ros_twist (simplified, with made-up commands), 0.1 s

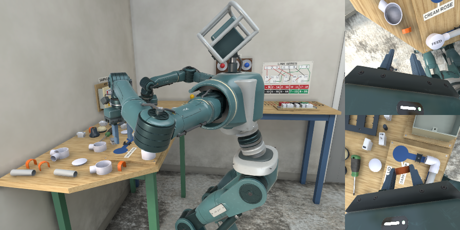R 530 -33 971, 32 -33 -89, -71 -71 1, 36. L 325 385 1002, 5 -1 -100, -31 -95 0, 44. Base. Camera -192 904 1277, 49 -83 -26, -87 -50 -4

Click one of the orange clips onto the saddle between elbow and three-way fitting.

right_twist: {linear: {x: 0.000, y: 0.000, z: 0.000}, angular: {x: 0.00, y: 0.00, z: 0.00}}
right_gripper: {position: 0.001}
left_twist: {linear: {x: 0.000, y: 0.000, z: 0.000}, angular: {x: 0.00, y: 0.00, z: 0.00}}
left_gripper: {position: 0.045}
cmd_vel: {linear: {x: -0.070, y: 0.173}, angular: {z: -0.38}}
